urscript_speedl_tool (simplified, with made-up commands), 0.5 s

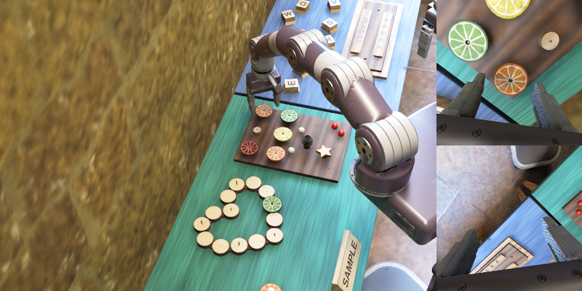R 526 1098 1295, 0 100 0, -83 0 -56, 94. L 51 1316 1313, 1 100 -1, -97 0 -25, 70. Base. Camera 1376, -5 75 66, 100 7 0

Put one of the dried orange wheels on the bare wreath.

right: speedl(in_tool([0.000, 0.000, 0.000, 0.00, 0.00, 0.00]), a=5)
right: rq_move(0)
left: speedl(in_tool([0.003, 0.002, 0.011, 0.00, 0.00, 0.00]), a=5)
left: rq_move(66)
set_base([0.000, 0.000, 0.000])
